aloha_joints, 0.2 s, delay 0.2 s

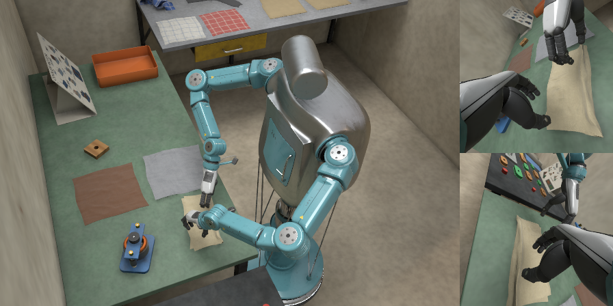R joints 75 36 -111 115 27 -44 58, 380 -54 71, 0 0 -100, 66 75 0, 50, tips 15 14 124, 21 79 125, 4 79 125. L joints 68 34 -92 91 69 -38 -1, 478 70 78, 0 0 -100, -49 87 0, 50, tips 15 -15 124, 21 -79 125, 4 -80 125. Torso joints 392. Base. Camera 777 954 1512, -29 -61 -73, -92 40 3
[1.194, 0.592, -1.599, 1.584, 1.197, -0.664, -0.015, 0.52, 0.015, -0.015, 0.124, 0.021, -0.079, 0.125, 0.004, -0.080, 0.125, 1.314, 0.627, -1.944, 2.015, 0.474, -0.768, 1.019, 0.52, 0.015, 0.014, 0.124, 0.021, 0.079, 0.125, 0.004, 0.079, 0.125, 0.392, 0.000, 0.000, 0.000]

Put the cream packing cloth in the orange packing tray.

[1.205, 0.450, -1.578, 1.348, 1.576, -0.726, -0.589, 0.51, 0.015, -0.015, 0.124, 0.021, -0.079, 0.125, 0.004, -0.080, 0.125, 1.426, 0.544, -2.065, 1.912, 0.635, -0.548, 0.812, 0.52, 0.015, 0.014, 0.124, 0.021, 0.079, 0.125, 0.004, 0.079, 0.125, 0.393, 0.000, 0.000, 0.000]
